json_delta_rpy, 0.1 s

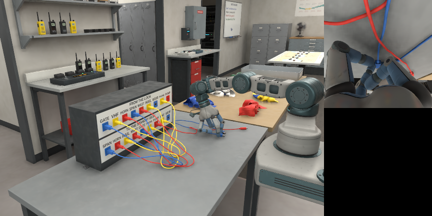R 458 -223 11, -42 -2 -91, -61 -74 30, 26, tips 0 -25 127, -23 0 98, 0 21 157, -20 0 157. Base. Camera -8 963 571, 54 -78 -31, -83 -56 -2

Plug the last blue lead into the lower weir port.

{"arm": {"grip": 0.07}}
